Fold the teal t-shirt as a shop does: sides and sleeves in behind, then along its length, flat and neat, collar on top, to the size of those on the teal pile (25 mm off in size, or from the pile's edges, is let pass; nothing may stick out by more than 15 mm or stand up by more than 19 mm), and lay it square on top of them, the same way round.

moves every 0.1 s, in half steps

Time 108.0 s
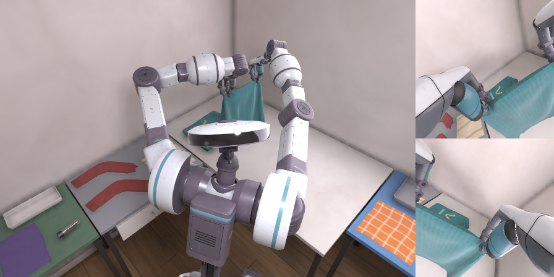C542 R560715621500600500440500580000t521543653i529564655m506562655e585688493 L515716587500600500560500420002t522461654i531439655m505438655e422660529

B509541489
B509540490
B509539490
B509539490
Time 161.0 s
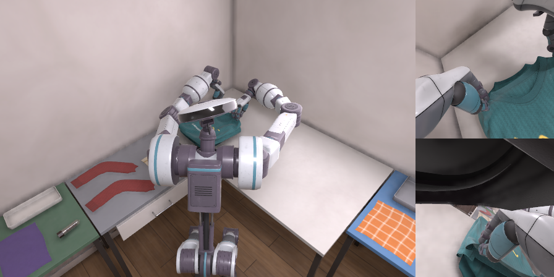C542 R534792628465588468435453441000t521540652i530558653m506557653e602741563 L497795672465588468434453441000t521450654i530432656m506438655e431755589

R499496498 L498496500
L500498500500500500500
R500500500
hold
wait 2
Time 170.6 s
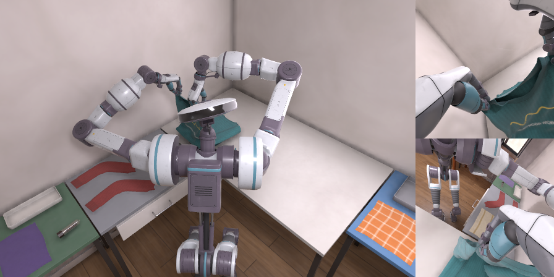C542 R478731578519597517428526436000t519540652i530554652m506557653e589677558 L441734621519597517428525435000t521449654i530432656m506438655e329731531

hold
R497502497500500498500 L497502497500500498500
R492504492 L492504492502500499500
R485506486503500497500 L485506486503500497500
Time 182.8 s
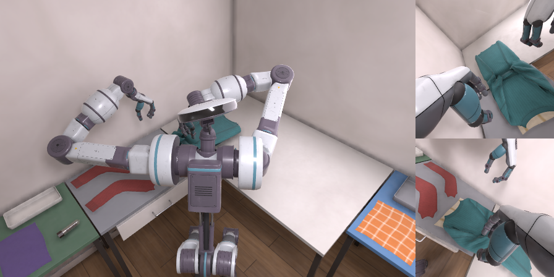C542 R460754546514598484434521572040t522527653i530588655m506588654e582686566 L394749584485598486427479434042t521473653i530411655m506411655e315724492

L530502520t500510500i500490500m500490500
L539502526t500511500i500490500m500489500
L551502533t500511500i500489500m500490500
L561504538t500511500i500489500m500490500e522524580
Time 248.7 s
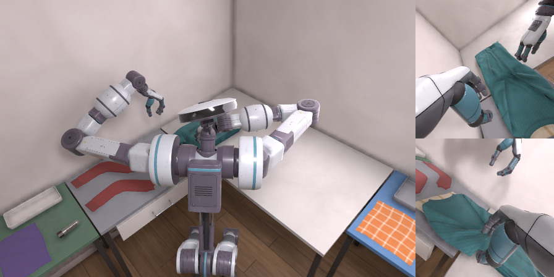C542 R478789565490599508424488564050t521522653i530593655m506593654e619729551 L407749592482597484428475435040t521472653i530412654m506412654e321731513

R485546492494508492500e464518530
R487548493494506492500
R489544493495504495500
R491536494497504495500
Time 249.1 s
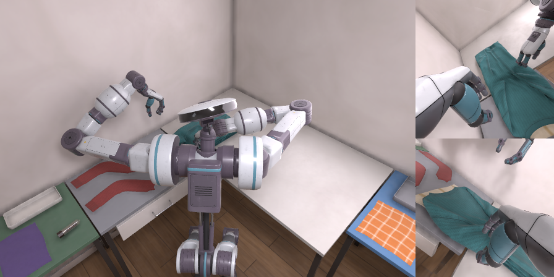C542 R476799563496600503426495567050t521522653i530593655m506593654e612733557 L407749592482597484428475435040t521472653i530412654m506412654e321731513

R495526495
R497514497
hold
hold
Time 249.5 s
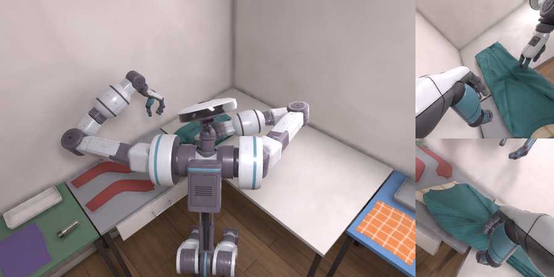C542 R475802562497600503427496568050t521522653i530593655m506593654e610736558 L407749592482597484428475435040t521472653i530412654m506412654e321731513

hold
R500504500
R500508500
R502512500
R502514499
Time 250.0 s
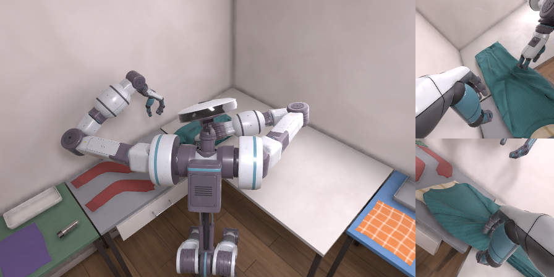C542 R475804562497600503427496568050t521522653i530593655m506593654e610738557 L407749592482597484428475435040t521472653i530412654m506412654e321731513

R503516495e500506498
R506518491
R511518488
R515518483
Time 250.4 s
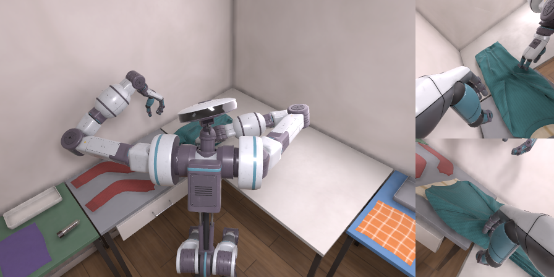C542 R476807561497600503427496568050t521522653i530593655m506593654e612740556 L407749592482597484428476435040t521472653i530412654m506412654e321731513

R517520482
R515522483
R514520485
R512516486
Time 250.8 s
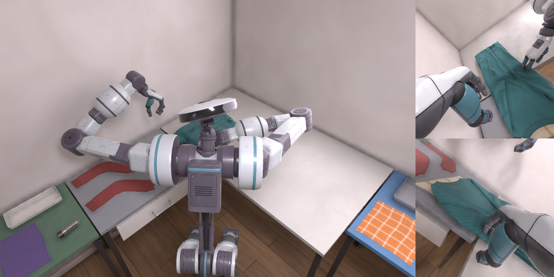C542 R480812557497600503427496568050t521522653i530593655m506593654e615744553 L407749592482597484428476435040t521472653i530412654m506412654e321731513

R509514490
R508512492
R505510495498500500500
R505508497
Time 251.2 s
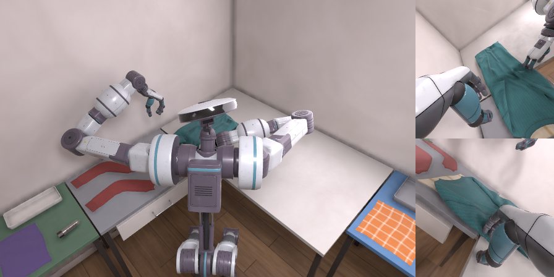C542 R481814555497600503427496568050t521522653i530593655m506593654e616746551 L407749592482597484428476435040t521472653i530412654m506412654e321731513

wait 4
Ri500499499
hold
Ri500498500
hold
hold
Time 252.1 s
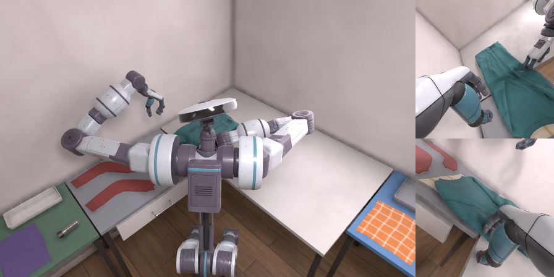C542 R482814555497600503427496568050t522522653i530593655m506593654e617746551 L407749592482597484428476435040t521472653i530412654m506412654e321731513

hold
Rt500501500m500499500
Rt500504500i500495500m500496500
Rm500495500
Rt500504500i500495500m500495500
Rt500504500i500495500m500495500
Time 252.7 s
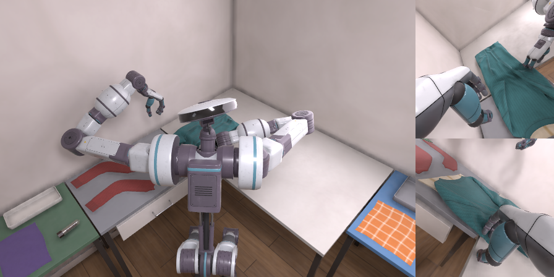C542 R482814555497600503427496568041t522527653i530589655m506588654e617746551 L407749592482597484428476435040t521472653i530412654m506412654e321731513

Ri500495500m500496500
Rt500503500i500494500m500496500
Rt500503500i500494500m500496500
Rt500504500i500494499m500496500
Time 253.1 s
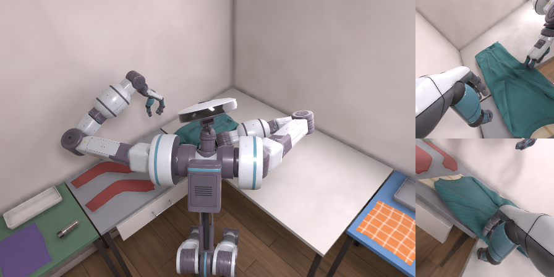C542 R482814555497600503427496568034t522530653i530584655m506584654e617746551 L407749592482597484428476435040t521472653i530412654m506412654e321731513

Ri500494499m500496500
Rt499504500i500495500m500496500
Rt499504500m500496500
Rt500504500i500496500m500496500
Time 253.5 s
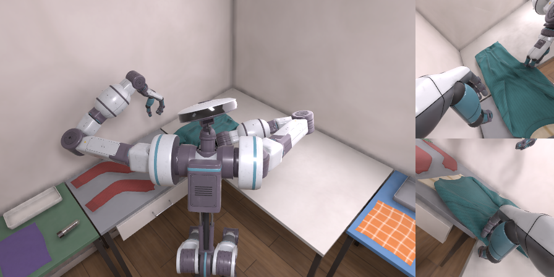C542 R482814555497600503427496568023t521535653i530578655m506578654e617746551 L407749592482597484428476435040t521472653i530412654m506412654e321731513

Rt500504500i500494500m500496501
Rt500504500i500494500m500496501
Rt500504500i500494500m500496500
Rt500504500i500493499m500495500
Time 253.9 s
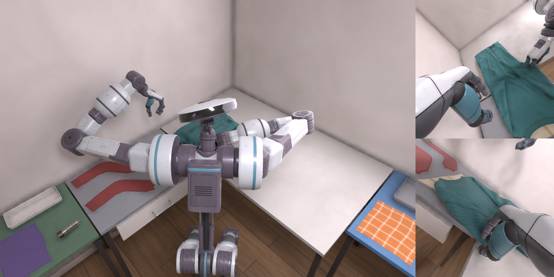C542 R481814555497600503427496568012t522540653i530572655m506573654e617746551 L407749592482597484428476435040t521472653i530412654m506412654e321731513

Rt500504500i500493499m500495500
Rt500504500i500494500m500495500
Rt500504500i500495500m500495500
Rt500504500i500494499m500495500
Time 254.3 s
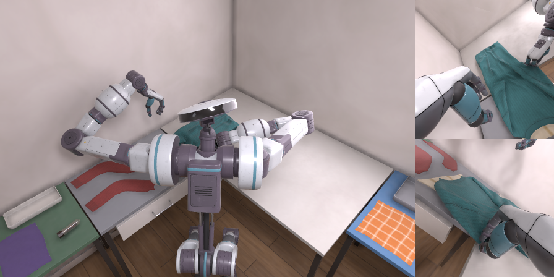C542 R481814555497600503427496568001t522545653i530565655m506566654e617746551 L407749592482597484428476435040t521472653i530412654m506412654e321731513

Rt500504500i500494499m500495500
Rt500505500m500495500
Rt500505500
Rt500506500
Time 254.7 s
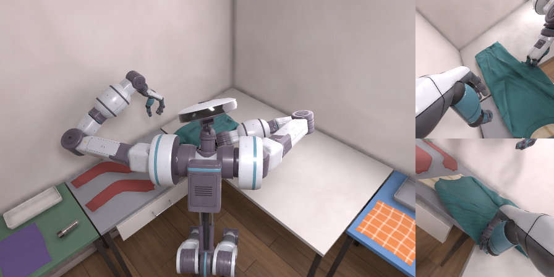C542 R482814555497600503427496568000t521548654i530562655m506561654e617746551 L407749592482597484428476435040t521472653i530412654m506412654e321731513

Rt500507499
Rt500507499
Rt501507498i500495499m500499500
Rt501510496i499493497m500497499
Rt501511496i499492497
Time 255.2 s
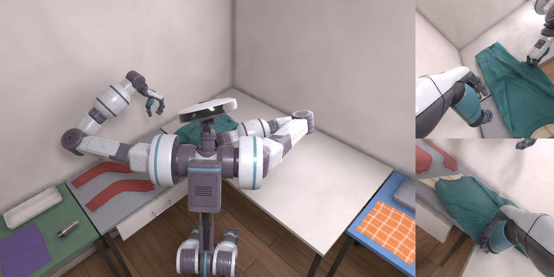C542 R482814555497600503427496568000t521549654i530562655m506560654e617746551 L407749592482597484428476435040t521472653i530412654m506412654e321731513

hold
hold
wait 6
R497492503e496484507
R497482505
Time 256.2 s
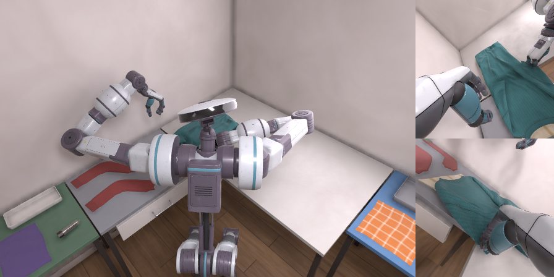C542 R481814556497600502427496568000t520549654i530561654m506559654e616745552 L407749592482597484428475435040t521472653i530412654m506412654e321731513

R497484505
hold
R500498500
hold
hold
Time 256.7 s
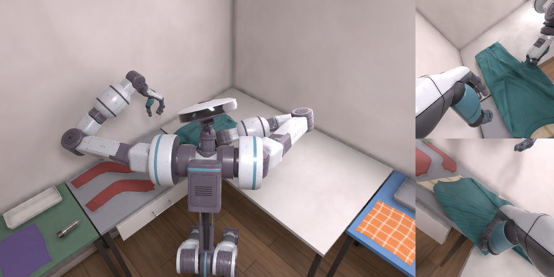C542 R481811556497600502427496568000t520549654i530561654m506559654e616743552 L407749592482597484428475435040t521472653i530412654m506412654e321731513

Rt501503500i500504501m500506501
hold
Rt501503499i500503500
Rm500501500
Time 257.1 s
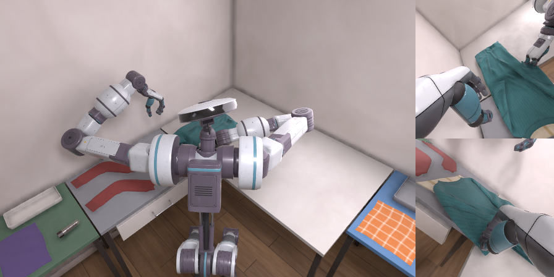C542 R481811556497600502427496568000t520548654i530562655m506564655e616743552 L407749592482597484428475435040t521472653i530412654m506412654e321731513

Ri500505501
Rt501499500i500507501m500504500
Rt501489500i501517501m500513500
Rt501481499i500522501m500518500
Rt501481499i500521498m500513499
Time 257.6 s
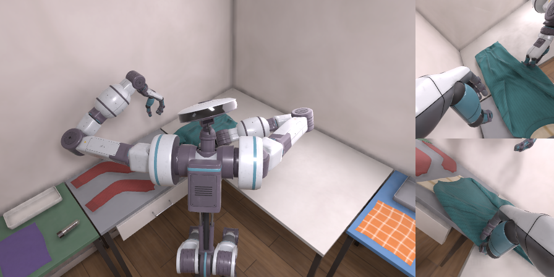C542 R481811556497600502427496568017t521538654i530576656m506576654e616743552 L407749592482597484428475435040t521472653i530412654m506412654e321731513

Rm500513500
Rt500495500i500506499
hold
hold
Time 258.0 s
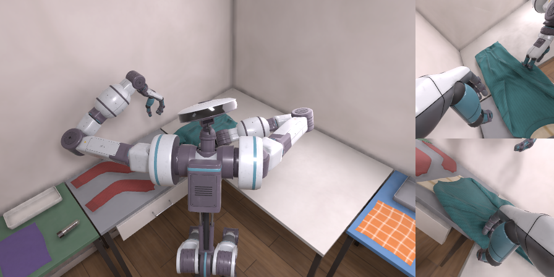C542 R481811556497600502427496568042t521526653i530589654m506589654e616743552 L407749592482597484428475435040t521472653i530412654m506412654e321731513

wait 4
R500502500
R500506498
R500506498
hold
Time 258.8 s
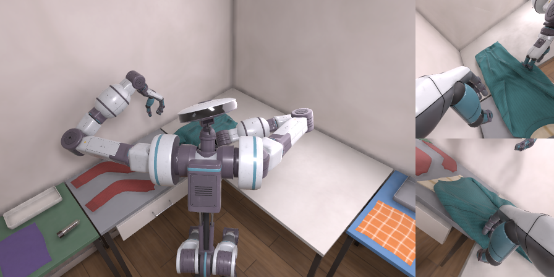C542 R481812556497600502427496568042t521526653i530589654m506589654e616743552 L407749592482597484428475435040t521472653i530412654m506412654e321731513

hold
hold
R500510498
R500518498
R500514498
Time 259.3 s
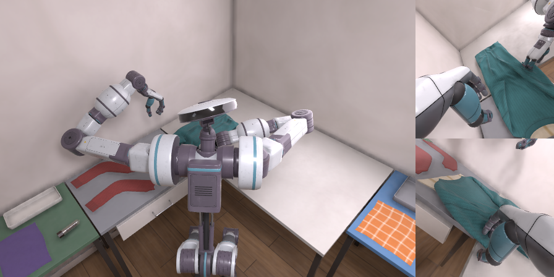C542 R481814556497600503427496568042t521526653i530588654m506589654e616745552 L407749592482597484428476435040t521472653i530412654m506412654e321731513

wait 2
Ri500501501
hold
Rt500505500i500498500m500497501
Rt500506500i500494500m500496501
Rt500506500m500495500
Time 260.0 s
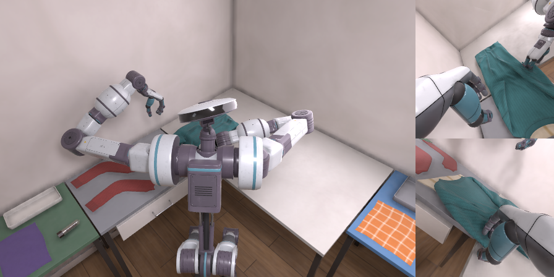C542 R481814556497600503427496568038t521529653i529588655m506588655e616745552 L407749592482597484428475435040t521472653i530412654m506412654e321731513

Rt500505500i500494500m500495500
Rt500504500i500494500m500495500
Rt500504500i500494500m500495500
Rt500504500i500493500m500495500
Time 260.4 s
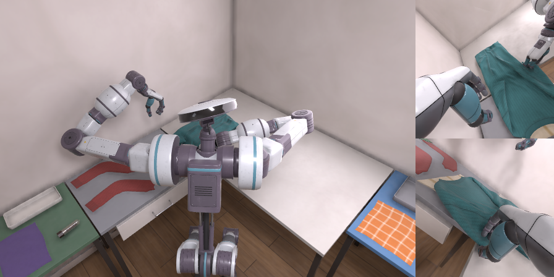C542 R481814556497600503427496568025t521536653i529580655m506581654e616745552 L407749592482597484428476435040t521472653i530412654m506412654e321731513

Rt500505500i500493499m500495500
Rt500505500i500493499m500495500
Rt500505500i500493500m500496501
Rt500505500m500496501
